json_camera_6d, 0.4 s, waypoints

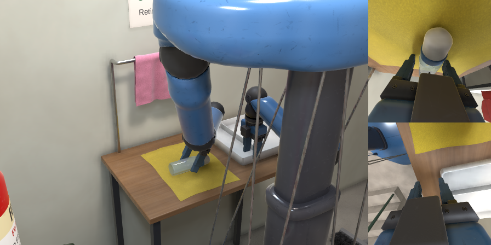R 251 109 1535, 0 89 46, -49 -40 78, 46. L 20 158 1571, -41 89 20, 49 40 -78, 72. Base. Camera 1693, 0 -89 -46
{"right": {"position": [0.251, 0.109, 1.535], "rotation": [-0.874, 0.225, -0.430, -0.485, -0.401, 0.777], "gripper": 0.046}, "left": {"position": [0.020, 0.158, 1.571], "rotation": [0.771, 0.226, 0.596, 0.485, 0.398, -0.779], "gripper": 0.072}, "base": [0.000, 0.000, 0.000]}

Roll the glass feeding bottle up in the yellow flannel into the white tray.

{"right": {"position": [0.249, 0.110, 1.534], "rotation": [-0.874, 0.225, -0.430, -0.485, -0.402, 0.777], "gripper": 0.046}, "left": {"position": [0.020, 0.117, 1.539], "rotation": [0.808, 0.114, 0.578, 0.472, 0.462, -0.751], "gripper": 0.072}, "base": [0.000, 0.000, 0.000]}
